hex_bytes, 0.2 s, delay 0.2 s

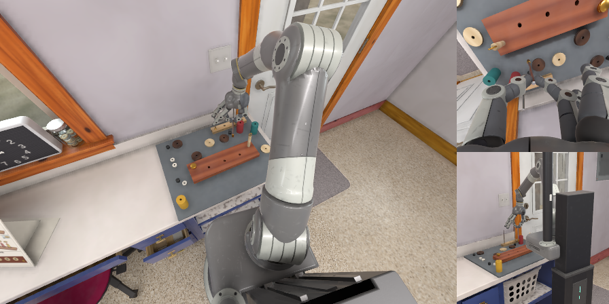R 26 671 664, -11 99 0, -99 -11 -8, 1, tips 0 -13 175, 30 99 175, 0 11 178, -30 99 175. Base. Head -15 56. Camera 1662, 0 82 57, 100 0 0

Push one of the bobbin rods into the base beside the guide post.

99F78381B800800800FFF800800800800800800800800800800800800800800800800800
